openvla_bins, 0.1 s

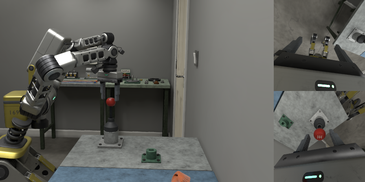R -123 29 1336, -1 98 18, -85 -10 52, 66. L -166 -90 1660, -1 98 18, 13 17 -98, 110. Base. Camera 1294, 1 -98 -18

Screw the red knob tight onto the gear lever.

118 125 112 128 128 128 153 128 128 128 128 128 128 255 128 128 128
